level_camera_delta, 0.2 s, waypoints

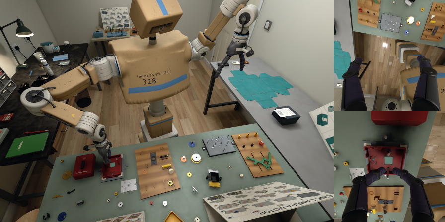R -321 794 427, 0 100 0, -19 1 98, 15, tips 0 -17 146, 0 15 146. L 297 410 667, 0 100 0, -92 0 -40, 126, tips 0 75 146, 0 -74 147. Base. Camera 888, -1 71 70, 100 1 0

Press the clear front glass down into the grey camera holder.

R500489500501500501506t500498501i500504501 L500500500500500500500 B500500500
